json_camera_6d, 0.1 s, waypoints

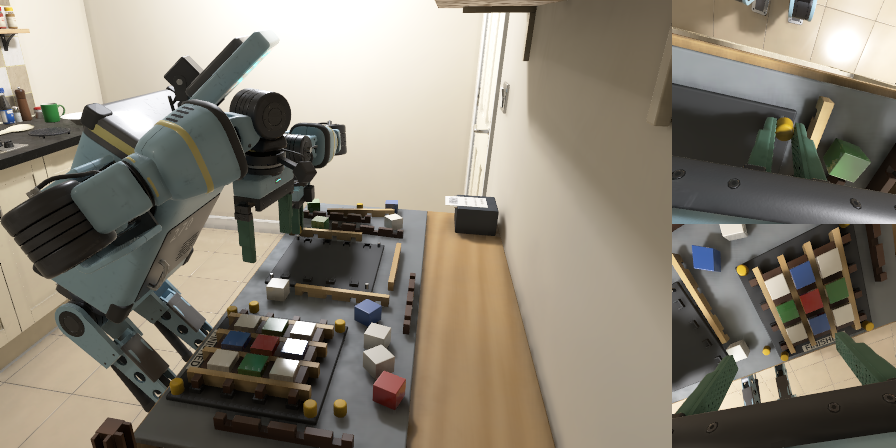R -113 26 786, 0 92 40, -38 37 -85, 110. L -99 8 1228, 1 92 39, 21 -38 90, 19. Base. Camera 1406, 0 -92 -39
{"right": {"position": [-0.113, 0.026, 0.786], "rotation": [0.925, 0.148, -0.350, -0.380, 0.366, -0.849], "gripper": 0.110}, "left": {"position": [-0.099, 0.008, 1.228], "rotation": [-0.978, -0.071, 0.195, 0.207, -0.384, 0.900], "gripper": 0.019}, "base": [0.000, 0.000, 0.000]}

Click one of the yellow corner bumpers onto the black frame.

{"right": {"position": [-0.113, 0.025, 0.787], "rotation": [0.925, 0.148, -0.350, -0.381, 0.367, -0.849], "gripper": 0.110}, "left": {"position": [-0.098, 0.014, 1.229], "rotation": [-0.979, -0.071, 0.192, 0.204, -0.385, 0.900], "gripper": 0.000}, "base": [0.000, 0.000, 0.000]}
